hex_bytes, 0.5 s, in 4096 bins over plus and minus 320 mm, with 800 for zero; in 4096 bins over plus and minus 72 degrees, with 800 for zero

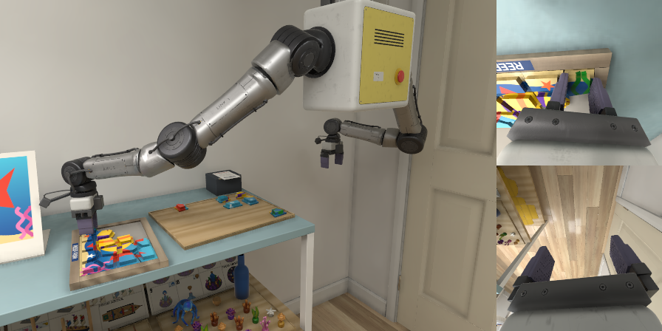R 381 347 1493, 0 100 0, 77 0 64, 94. L -484 392 912, 0 100 0, -21 0 98, 36. Base. Camera 1287, 0 23 97, 100 2 0

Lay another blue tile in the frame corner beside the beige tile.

8008008008008008000008027FE80B7FE7FC7FF752800800800
